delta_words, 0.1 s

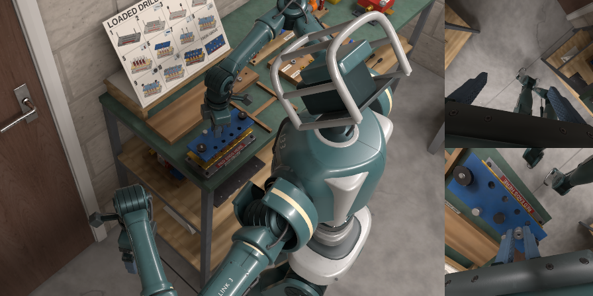R 28 1141 945, 0 100 0, 30 0 -95, 16. L -154 1100 544, 0 100 0, 19 0 98, 110. Base. Camera 1286, 3 79 61, 100 -4 0

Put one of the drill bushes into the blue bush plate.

R left 1 down 16 near 16 tipnear 1 close 8 L right 0 B500500500
